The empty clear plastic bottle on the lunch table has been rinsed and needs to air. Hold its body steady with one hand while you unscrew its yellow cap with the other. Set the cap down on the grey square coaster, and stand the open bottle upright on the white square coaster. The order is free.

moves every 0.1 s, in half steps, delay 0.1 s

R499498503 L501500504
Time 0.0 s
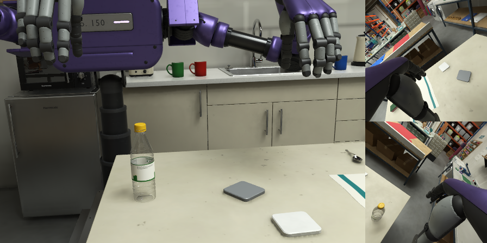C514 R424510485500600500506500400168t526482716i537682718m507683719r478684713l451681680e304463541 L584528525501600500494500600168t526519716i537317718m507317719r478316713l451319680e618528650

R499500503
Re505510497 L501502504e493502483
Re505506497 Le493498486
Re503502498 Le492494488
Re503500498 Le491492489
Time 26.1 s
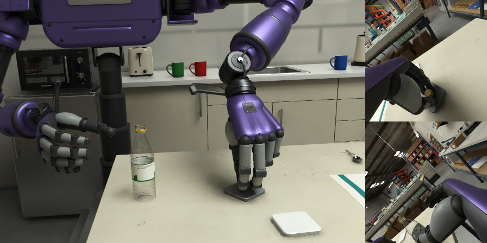C514 R434570493594511466466500406101t526518718i537645720m507645719r478646713l451649691e283577625 L538604485501600500481500598021t526444717i542395719m511398719r482425597l461427589e602467601

Lt500503500i500497500m500496500l501500500
Lt500506500i500494500m500490500r500501502l501501502
L499490503t500513500i500485500m500482500r500501503l500500505
L499478503t500510500i500488500m500486500r500504510l501502507e484492480
Re509494489 L499456503r500502506l502504510e490480485
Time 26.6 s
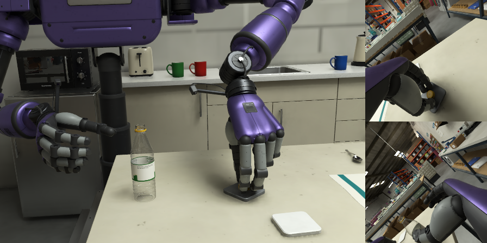C514 R434570493594511466466500406101t526518718i537645720m507645719r478646713l451649691e283577625 L538603485501600500481500598039t526452718i542387719m511387719r483425600l461427591e602467601

L498438501r500503511l501503506e494470492
L500432507t501500500r500501508l501501503e497470495
L501422502r500501508l501500503e496468493
L501420502503500501500l501501504e493466493
L499424503l501500503e492470491
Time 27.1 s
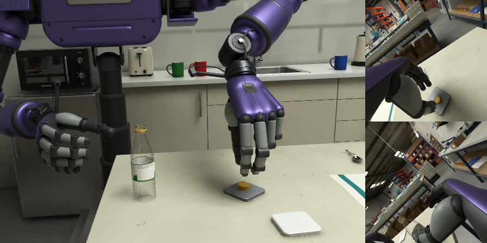C514 R434570493594510467466500406101t526518718i537645720m507645719r478646713l451649691e283577626 L538588485501600499481501598052t526458718i542379719m511379719r483429613l462431600e605459605

L499438503l501501502e489474488
R501498502 L499448503e486476483
L501462504
L501478504
L501490502
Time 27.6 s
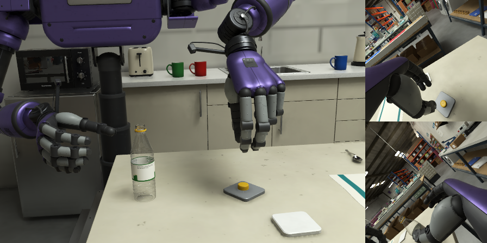C514 R434570493594511466466500406101t526518718i537645720m507645719r478646713l451649691e283577625 L538572485500600500481501598052t526457718i542379719m511379719r483429616l463432604e606452609

hold
hold
hold
Li500499500
Lt500506501i500491502m500497501r500501502
Lt499525504i498477504m499481503r499502523l502503509
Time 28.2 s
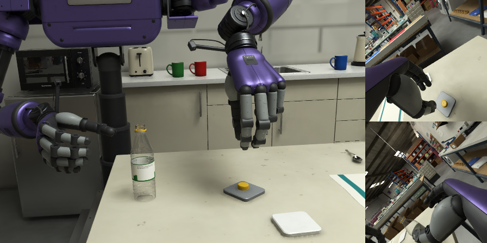C514 R434570493594511466466500406101t526518718i537645720m507645719r478646713l451649691e283577625 L538571485500600500481500598052t526457718i542379719m511379719r483429616l463432604e606451609

Lt500544502i497455502m498467504r497482567l501499545
Lt501548498i495454498m496448500r494424592l495459580
Lm497460498r497398571l484402570
L499498503t500520496i498485497m498475497r499417528l486393529
Li500492498m499490498
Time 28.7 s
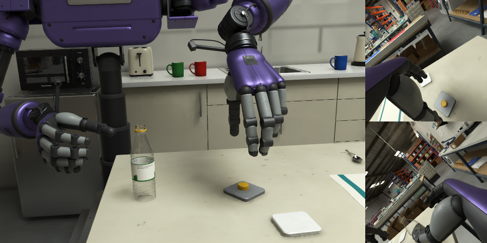C514 R434570493594511466466500406101t526518718i537645720m507645719r478646713l451649691e283577625 L538571485500600500481500598157t527509718i537326720m508327721r477364713l458392687e606451609

Lr500479497l501475490
Ll501492495
Lt500497501i500504501m500504500r500502499l501504502
L496500505498498504500t500489502i500512501m500512500r500511500l500510505
L491500508496496508500t500489501i500511500r500511500l500511505
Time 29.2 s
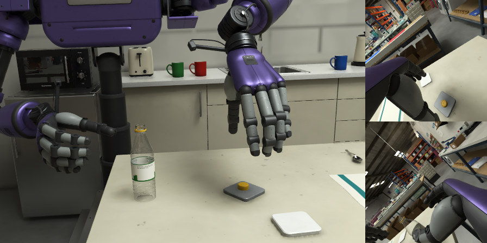C514 R434570493594511466466500406101t526518718i537645720m507645719r478646713l451649691e283577625 L538571485500600500481500598168t526518716i537320719m507318719r478319713l452325683e606451609

L485502513490494514500t500487500i500507499m500512500r500511500l500510504
L477504516487492521500t500490500i500508499m500512500r500511500l500511504
L471508522485490527500t500489500i500512500m500512500r500511500l500506502
L468508524484488530500t500488500i500512500m500512500r500511500l499502500
L468510524482488531500t500489500i500512500m500511500r500510500
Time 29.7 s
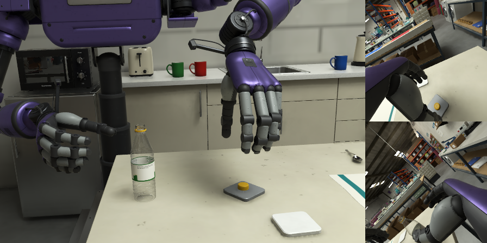C514 R434570493594511466466500406101t526518718i537645720m507645719r478646713l451649691e283577625 L532572487486599491474505597135t526499718i537338719m507338719r478339713l453347692e611457616

L465508523482488531500t500491500i500505500m500505500r500505500e512542521
L465510523485490532500t500496500i500504500m500504500r500503500l499495498
L465510523485490532500t500501500m500501500
L465514523484488530500t500497500i500504500m500503500
L465514523482488531500t500499500i500501500m500501500
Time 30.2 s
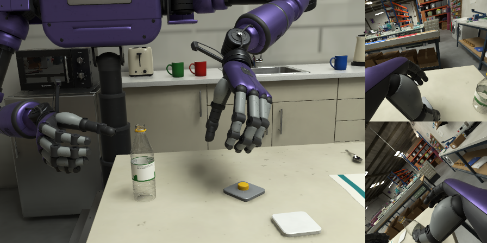C514 R434570493594511466466500406101t526518718i537645720m507645719r478646713l451649691e283577626 L521573491463589474462511592113t526487718i537349719m507349719r479348713l453352693e616469627

L462512523482490531500t500496500i500502500m500501500
L465514523483490533500t500500499i500499500
L462514523483488533500t500501500
L462516523482488531500t500501500e486560490
L461514521482488531500
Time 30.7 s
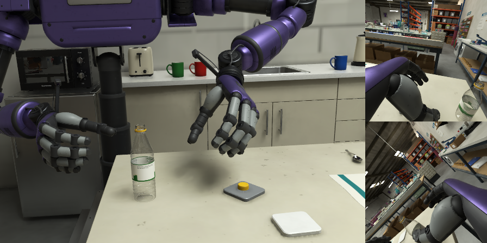C514 R434570493594511466466500406101t526518718i537645720m507645719r478646713l451649691e283577625 L511575495445570456449513585109t526486717i537351719m507350719r479349713l453352693e618483634

L461514521484490530500
L471512517490492524500
L481508511493496514500
L487504506495498511500e487532487
L486504507497498509500e486542497
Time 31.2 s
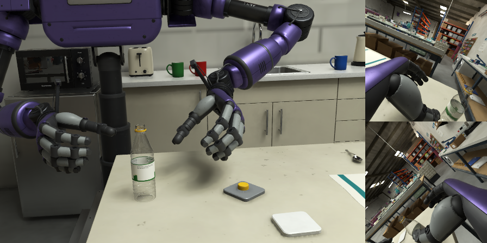C514 R434570493594511466466500406101t526518718i537645720m507645719r478646713l451649691e283577626 L503577498436551443439511578110t526486718i537350719m507350719r479349713l453352693e615496635

L486504507497498509500e484554506
L487502509496496508500e483562511
L489504509494496509500e482564517
L487502509494496509500e479568519
L486502507492496510500e476574521
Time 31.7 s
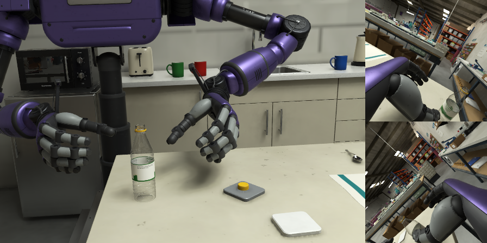C514 R434570493594511466466500406101t526518718i537645720m507645719r478646713l451649691e283577626 L499577500433544440436509577110t526486718i537350719m507350719r479349713l453352693e613507641

L490504507495494511500e473576525
L488504508493494512500e470576527
L487502509492496510500e466576528
L488504511492496510500e464576529
L487506509493494512500e456582532
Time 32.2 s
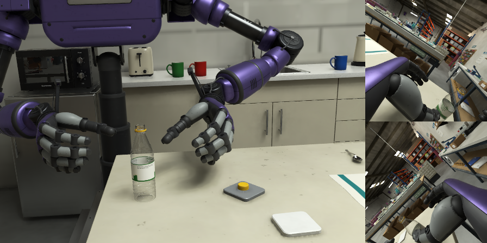C514 R434570493594511467466500406101t526518718i537645720m507645719r478646713l451649691e283577626 L495578501432535436434507575110t526486718i537350719m507350719r479349713l453352693e608523650

L484506508492492513500e446594538
L481504511490492514500e436602545
L482506512490492514500e428604551
L482506509491492516500e417604556
L481506511490490517500e399610561
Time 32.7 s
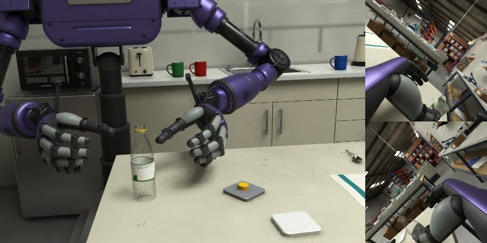C514 R434570493594511466466500406101t526518718i537645720m507645719r478646713l451649691e283577626 L491579502431524432430504572110t526486718i537350719m507350719r479349713l453352693e598543664

L479506512490490517500e388610563
L483508511492490513500e400590548
L488504508494492509500e424562527
Le453536505
hold
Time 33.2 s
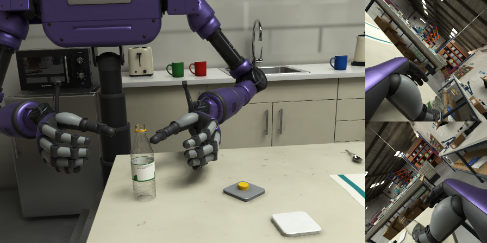C514 R434570493594511466466500406101t526518718i537645720m507645719r478646713l451649691e283577626 L488580504433512427426501568110t526486718i537350719m507350719r479349713l453352693e577563681

hold
hold
L494500494t500495500i500505500m500505500r500505500l498495498e484514480
L487500487l498495498e468524478
L473502475t500495500i500505500m500505500r500505500e442540474
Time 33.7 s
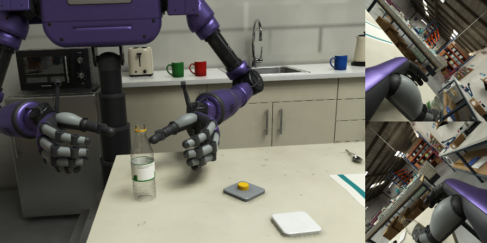C514 R434570493594511466466500406101t526518718i537645720m507645719r478646713l451649691e283577626 L487580504434511426426501567109t526485718i537351719m507351719r479350713l453352693e574565682

L464504464t500495500i500505500m500505500r500505500e419552470
L455504455i500505500m500505500r500505500e405558463
L453504452t500496500i500505500m500505500r500505500l499494497e402554458
L454504454t500496500i500505500m500505500r500505500l499489497e403548457
L459504460t500496500i500505500m500505500r499505500e406540460
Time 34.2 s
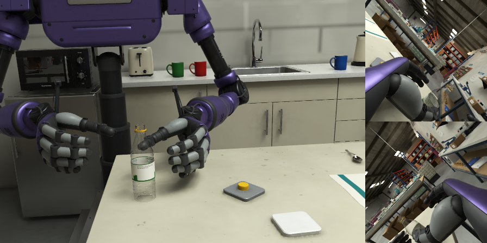C514 R434570493594511466466500406101t526518718i537645720m507645719r478646713l451649691e283577626 L477581493433510427426501568093t527478718i537360719m507359720r479358713l453354694e555577678

L468502466t500496500i500505500m500505500r499505500e418532464
L473500475t500496500i500505500m500505500r500505500e433522465
L483500485t500496500i500505500m500505500r500505500e457514469
L490500492t500496500i500505500m500505500r500505500e477506472
L496500498t499497500i500505500m500505500r500505500e492502474
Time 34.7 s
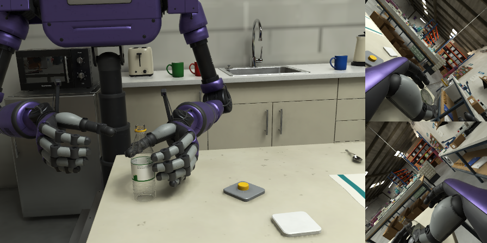C514 R434570493594511466466500406101t526518718i537645720m507645719r478646713l451649691e283577626 L469582484433510427426501567079t527472718i537367720m507367719r478366713l452343691e536584674

Lt499497500i500505500m500505500r500506500e496500476
Lt500497500i500505500m500505500r500506500
Lt500496500i500505500m500505500r500506500
Lt500496500i500505500m500505500r500506500
Lt500496500i500505500m500505500r500506500
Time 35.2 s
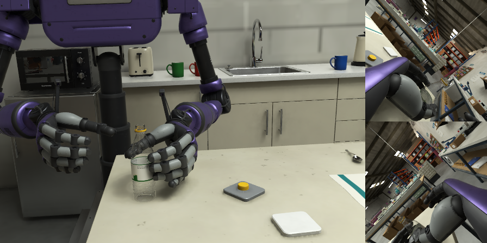C514 R434570493594511466466500406101t526518718i537645720m507645719r478646713l451649691e283577626 L469583483434511426426501567066t526467718i537375720m507375719r478375713l452343691e536585674

Lt500496500i500505500m500505500r500506500
Lt500501500i500506500m500501500r500506500
Lt500496499i500502499m500501499r500501500
Lt501486498i500505499m500502499r500502499l500501500
Lt501477496i500507498m500505498r500503499
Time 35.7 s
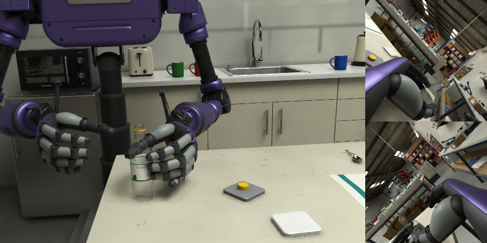C514 R434570493594511466466500406101t526518718i537645720m507645719r478646713l451649691e283577626 L469583483434511426426501567060t526467718i537382720m507380719r478382713l452343691e536585674

Lt501478496i500509498r500503499
L498496501t501479496i500512497m500507498
L499486503t500480496
L503470501
L517452493500498500500
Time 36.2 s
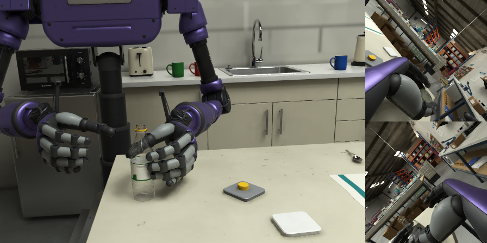C514 R434570493594511466466500406101t526518718i537645720m507645719r478646713l451649691e283577626 L469582483434511426426501567056t527463717i537381719m507381719r478382713l453349692e536585673

L536440485500496500500
L561456473500494500500e548482449
L582478464500492500500e536484454
L595494458497490499500e519490461
L596496460497488499500e512492463
